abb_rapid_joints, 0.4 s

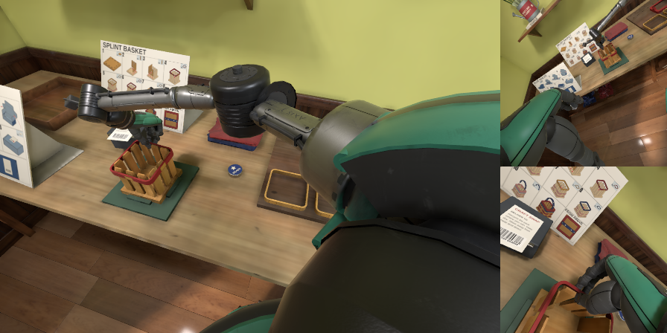R joints 85 16 -96 52 52 -88 103, 646 -188 130, -2 -2 -100, 47 -88 0, 0, tips 15 39 125, 23 54 125, 6 54 125, -10 43 56, -22 42 51. L joints -14 93 58 87 119 -103 -37, 361 457 487, 0 1 -100, -66 75 1, 96, tips 15 12 123, 21 -106 124, 4 -106 125, -13 -107 122, -28 -104 102. Torso joints 312. Base. Head -44 45. Camera 85 -57 568, 47 -49 -73, -69 -72 4
T_ROB_R: MoveAbsJ [85.2,15.5,-95.8,52.2,52.1,-87.7,103.2], vmax, fine, tool0;
T_ROB_R: g_MoveTo 0.2;
T_ROB_R: Set_thumb [15.2,38.8,124.9];
T_ROB_R: Set_index [23.0,53.9,125.5];
T_ROB_R: Set_middle [6.0,54.3,125.0];
T_ROB_R: Set_ring [-9.9,43.1,55.7];
T_ROB_R: Set_little [-21.8,41.7,50.6];
T_ROB_L: MoveAbsJ [-13.9,93.4,57.8,86.7,118.9,-103.0,-36.6], vmax, fine, tool0;
T_ROB_L: g_MoveTo 96.0;
T_ROB_L: Set_thumb [15.0,12.0,123.1];
T_ROB_L: Set_index [21.1,-105.7,124.2];
T_ROB_L: Set_middle [4.0,-106.2,125.3];
T_ROB_L: Set_ring [-12.5,-106.9,121.5];
T_ROB_L: Set_little [-28.1,-104.4,102.2];
Set_torso [312.2];
Set_base [0.0,0.0,0.0];
Set_head [-43.8,44.6];

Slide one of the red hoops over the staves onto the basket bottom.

T_ROB_R: MoveAbsJ [83.8,15.6,-95.9,52.0,51.5,-85.8,102.5], vmax, fine, tool0;
T_ROB_R: g_MoveTo 0.0;
T_ROB_R: Set_thumb [17.7,54.9,119.0];
T_ROB_R: Set_index [21.3,45.2,121.9];
T_ROB_R: Set_middle [5.8,48.9,122.5];
T_ROB_R: Set_ring [-10.0,43.4,55.6];
T_ROB_R: Set_little [-21.3,41.3,50.9];
Set_base [0.0,0.1,0.0];
